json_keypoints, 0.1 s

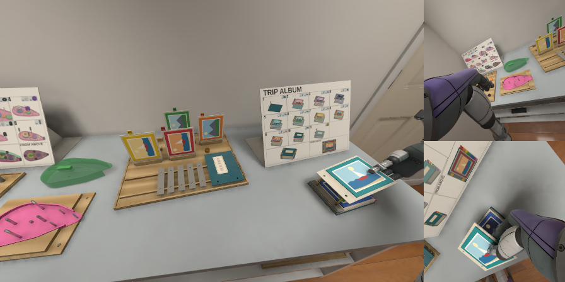R 192 -601 102, 24 93 -27, 7 -30 -95, 0, tips 16 39 124, 21 55 126, 4 53 125, -13 51 121. L 290 380 362, 0 0 -100, -100 0 0, 96, tips 15 12 123, 21 -106 124, 4 -106 125, -13 -107 122. Base. Head -29 39. Camera 177 -42 451, 68 -38 -63, -49 -87 0
{"right": {"points": [163.0, -713.2, 134.7, 191.3, -598.5, 111.6, 192.6, -604.4, 92.6], "thumb": [15.5, 39.2, 124.2], "index": [20.8, 54.7, 125.5], "middle": [3.7, 53.3, 125.2], "ring": [-12.6, 51.5, 121.4]}, "left": {"points": [289.8, 379.3, 481.9, 232.0, 379.7, 361.8, 348.0, 379.7, 362.0], "thumb": [15.0, 12.0, 123.1], "index": [21.1, -105.6, 124.2], "middle": [4.0, -106.2, 125.3], "ring": [-12.6, -106.9, 121.5]}, "base": [0.0, 0.0, 0.000], "head": [-0.511, 0.676]}

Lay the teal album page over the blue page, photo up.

{"right": {"points": [161.9, -712.5, 134.9, 191.0, -598.2, 110.6, 192.3, -604.3, 91.6], "thumb": [14.9, 55.3, 118.1], "index": [20.1, 43.8, 121.3], "middle": [4.6, 49.1, 122.8], "ring": [-12.1, 50.7, 121.2]}, "left": {"points": [289.9, 379.2, 481.8, 232.0, 379.7, 361.7, 348.0, 379.7, 361.9]}, "base": [0.0, 0.1, 0.000]}
